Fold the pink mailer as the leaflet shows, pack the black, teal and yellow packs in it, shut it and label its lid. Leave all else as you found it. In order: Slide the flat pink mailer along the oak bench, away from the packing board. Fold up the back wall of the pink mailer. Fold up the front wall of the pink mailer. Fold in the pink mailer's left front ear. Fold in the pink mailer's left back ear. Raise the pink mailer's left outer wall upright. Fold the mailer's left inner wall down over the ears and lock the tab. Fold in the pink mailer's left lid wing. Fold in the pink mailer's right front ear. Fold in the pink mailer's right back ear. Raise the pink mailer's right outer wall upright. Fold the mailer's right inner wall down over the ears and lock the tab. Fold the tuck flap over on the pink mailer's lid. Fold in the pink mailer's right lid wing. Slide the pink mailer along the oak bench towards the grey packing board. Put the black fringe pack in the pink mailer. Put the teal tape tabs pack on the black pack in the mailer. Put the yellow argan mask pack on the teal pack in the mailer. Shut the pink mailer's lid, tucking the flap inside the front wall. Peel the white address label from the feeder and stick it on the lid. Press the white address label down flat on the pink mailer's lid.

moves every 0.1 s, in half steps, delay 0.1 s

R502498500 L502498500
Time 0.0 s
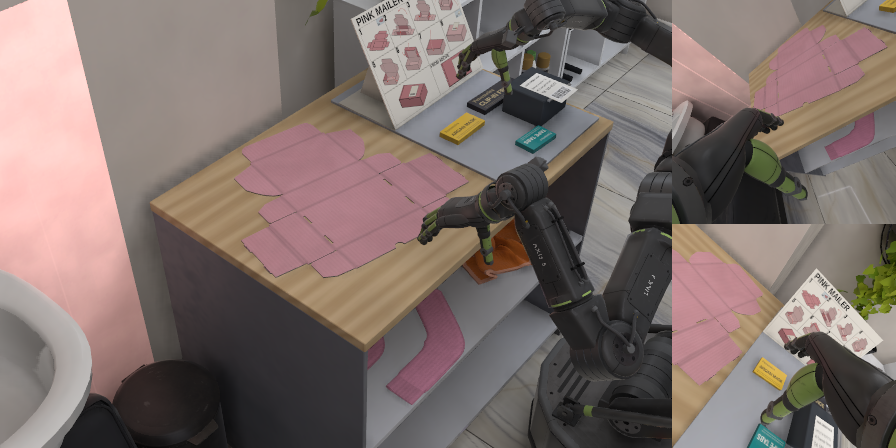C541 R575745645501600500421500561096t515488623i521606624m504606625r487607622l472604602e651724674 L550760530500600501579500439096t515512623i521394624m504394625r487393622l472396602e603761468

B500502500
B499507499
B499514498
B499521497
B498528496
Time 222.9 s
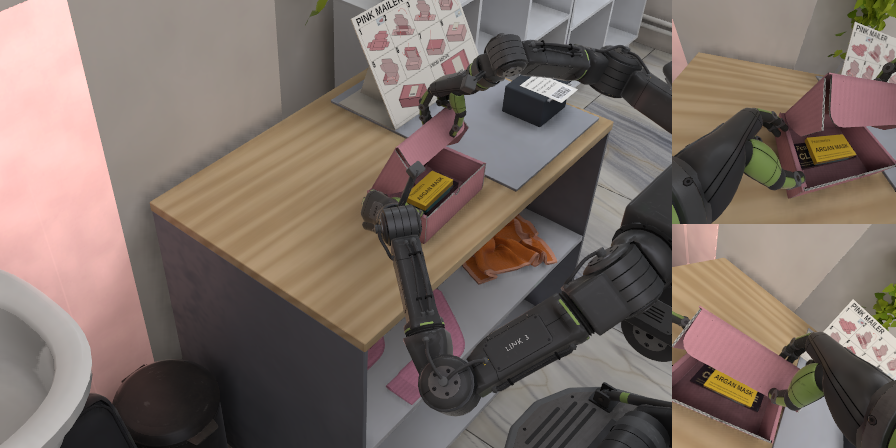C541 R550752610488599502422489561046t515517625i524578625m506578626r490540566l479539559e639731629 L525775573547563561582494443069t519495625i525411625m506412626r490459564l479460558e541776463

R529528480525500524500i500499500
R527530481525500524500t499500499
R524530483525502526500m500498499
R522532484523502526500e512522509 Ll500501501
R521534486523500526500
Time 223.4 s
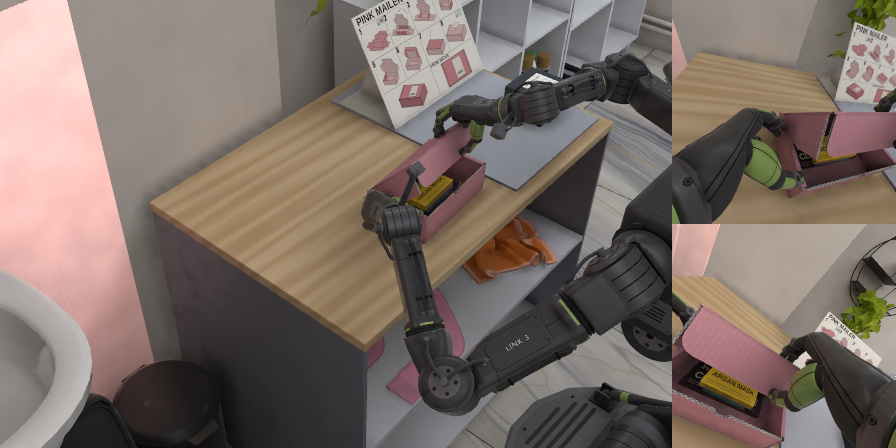C541 R555758606469592523427461557047t515516624i524578625m506578625r490540566l479539559e644736632 L525775573547563561582494443069t519495625i525411625m506412626r490459564l479460558e541776463

R521534488523500528500
R519536488521500527500
R514526493515500518500i500498500
R506510499507500508500m500498500
hold
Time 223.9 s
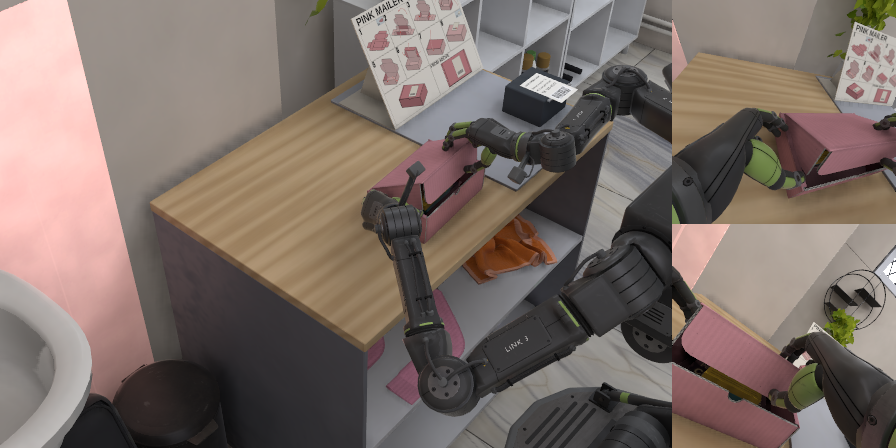C541 R558765603451579538438438548047t515516624i524578626m506578625r490540566l479539559e646744633 L525775573547563561582494443069t519495625i525411625m506412626r490460565l479461559e541776463

hold
R502510502497500495500
R501520504492500490500
R501520504487500485500e500496500
R501514504485500482500t499503500e502490502
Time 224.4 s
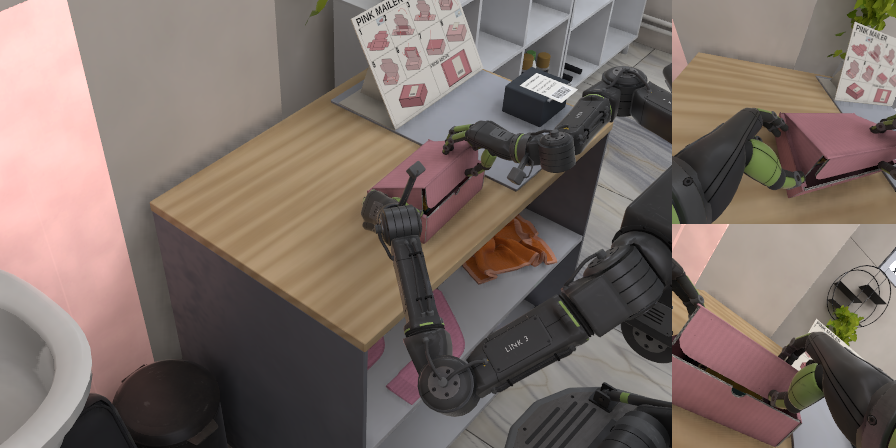C541 R559768603455582535435443550048t515514624i524577626m506577625r490540566l479539559e646745633 L525775573547563561582494443069t519495625i525410625m506412626r490460565l479461559e541776463

R507506497t499504500
R517502489498500498500t499505500
R524498485503500503500t500504500m500498500
R527500481503498505500t501501500m500497500
R522522484500498500500t501499500i500497499m500497500
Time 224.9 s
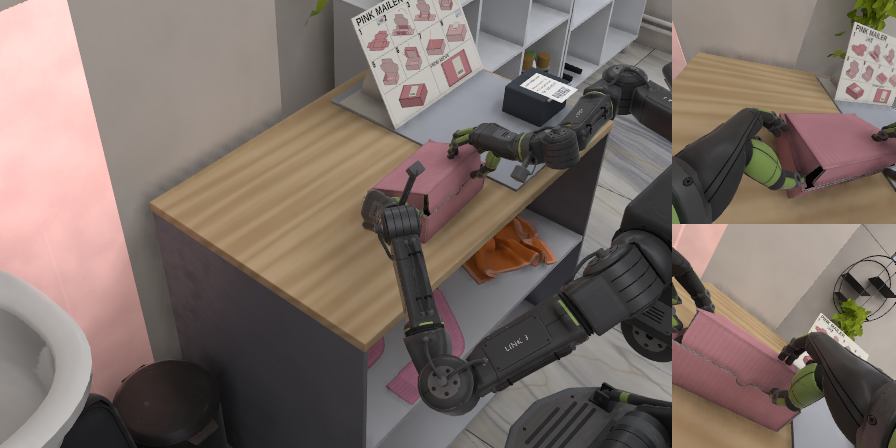C541 R562768601459585532433448552046t514518624i524579626m506579626r490540566l479539559e646744633 L525775573548563561582494443069t519495625i525411625m506412626r490460565l479461559e541776463

R515544489495500495500t501498500
R507542495i500497499m500496499e500518498
R502528498i500498500e498508498
R502518500i500501500
R502518498i500502501
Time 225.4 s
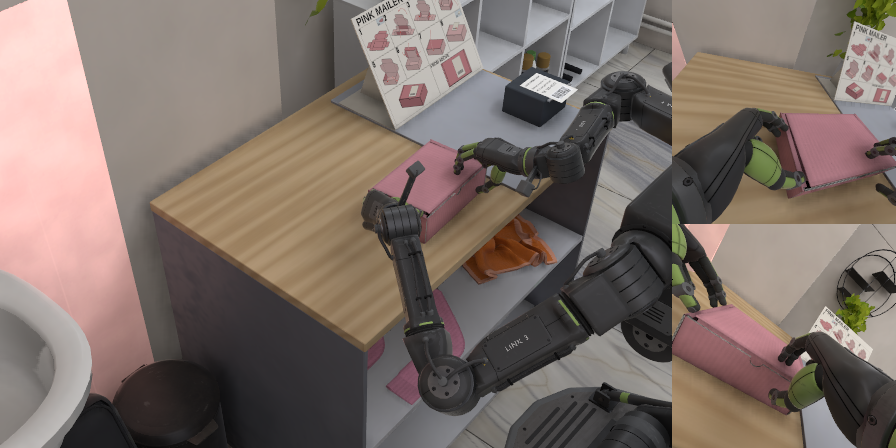C541 R565777599460586531432450553045t515516624i524575625m507578625r490540566l479539559e647748633 L525776573548563561582493443069t519495625i525411625m506412626r490460565l479461559e541776463

R502512500
hold
hold
R502498500
R502470500
R502438502m499497500
